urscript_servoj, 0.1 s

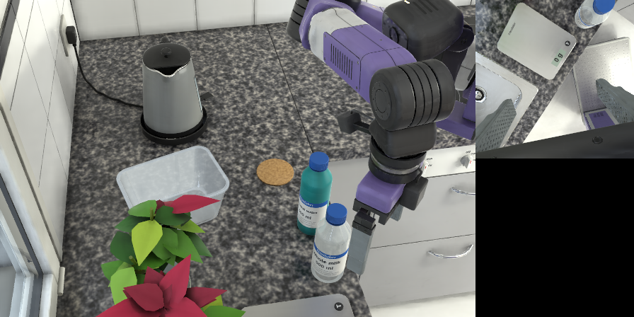R joints -17 102 -68 121 -68 102 -37, 413 373 333, 0 0 -100, 0 -100 0, 110. Torso joints 498. Camera 262 909 997, 43 -58 -69, -81 -59 -1
servoj([-0.3033, 1.7866, -1.1926, 2.1040, -1.1865, 1.7736, -0.6541])
rq_move(0)
set_torso([0.498])

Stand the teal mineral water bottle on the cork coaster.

servoj([-0.3043, 1.7867, -1.1937, 2.1036, -1.1861, 1.7729, -0.6536])
rq_move(93)
